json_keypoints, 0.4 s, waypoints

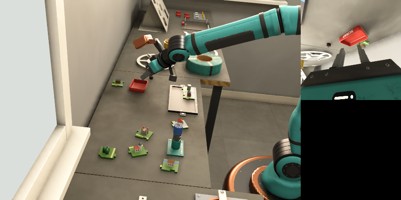R 727 -40 70, 61 -24 -76, 36 93 -1, 38. Camera 379 1153 685, 22 -83 -51, -95 -30 7
{"arm": {"points": [654.1, -11.3, 160.7, 716.9, -67.0, 70.1, 737.7, -12.8, 69.8]}}

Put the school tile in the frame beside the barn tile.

{"arm": {"points": [720.0, -38.7, 157.2, 801.4, -66.6, 68.6, 800.5, -8.5, 68.6]}}
